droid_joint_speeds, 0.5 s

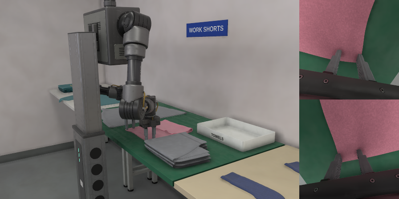R joints -16 15 -41 110 -15 -88 -32, 201 -114 18, 0 0 -100, 100 0 0, 36. L joints -17 13 -30 110 -46 -87 -11, 195 131 17, 0 0 -100, -100 -1 0, 37. Torso joints 945. Base. Camera -533 -1414 566, 48 85 -21, 87 -50 -3

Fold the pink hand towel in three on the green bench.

[0.01, 0.02, -0.03, -0.02, 0.01, 0.03, 0.03, 0.73, 0.02, 0.02, -0.04, -0.03, 0.00, 0.01, 0.02, 0.73, -0.001, 0.000, 0.000, 0.000]
